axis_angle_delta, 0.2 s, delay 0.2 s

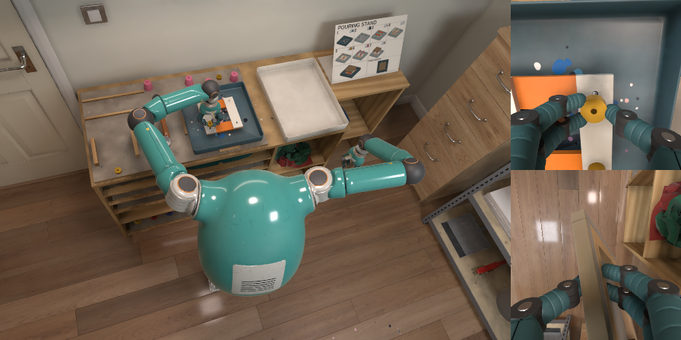R 302 -528 -14, 1 0 -100, 96 27 1, 9, tips 0 -13 144, 12 13 146, -12 11 146. L 511 117 90, 0 0 -100, -12 99 0, 17, tips 0 17 145, 12 -18 146, -12 -16 147. Base. Camera -428 199 1476, 44 -17 -88, -12 -98 13

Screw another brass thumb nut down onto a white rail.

right position: 0.0 0.0 0.0; rotation: -0.85 -0.53 0.08 0.1; gripper: 0.0; thumb: 0.0 1.9 -0.9; index: 0.0 -1.7 -0.7; middle: 0.0 -1.5 -0.7
left position: -0.9 -0.1 -1.1; rotation: 0.41 0.91 0.09 0.5; gripper: 0.2; thumb: 0.0 -1.6 -0.6; index: 0.0 1.2 -0.5; middle: 0.0 1.3 -0.5
